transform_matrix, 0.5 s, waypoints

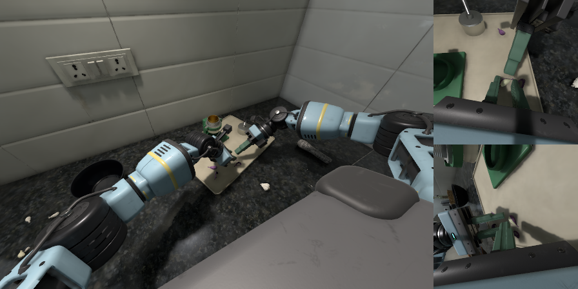R 505 -311 50, 12 76 -63, 13 -65 -75, 0. L 506 -280 37, 12 -66 -74, -99 -5 -12, 24. Base. Head -27 45. Camera 168 -37 513, 63 -32 -71, -46 -89 0
right matrix: 0.984 0.127 0.123 0.505 -0.012 -0.646 0.763 -0.311 0.176 -0.753 -0.634 0.050; gripper: 0.000
left matrix: -0.039 -0.992 0.123 0.506 -0.746 -0.053 -0.664 -0.280 0.665 -0.117 -0.737 0.037; gripper: 0.024
base: 0.000 0.000 0.000
head: -0.473 0.785

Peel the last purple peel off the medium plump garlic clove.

right matrix: 0.978 0.155 0.136 0.505 -0.001 -0.656 0.755 -0.310 0.206 -0.739 -0.642 0.049; gripper: 0.015
left matrix: -0.031 -0.997 0.074 0.502 -0.739 -0.027 -0.673 -0.243 0.673 -0.076 -0.736 0.057; gripper: 0.023
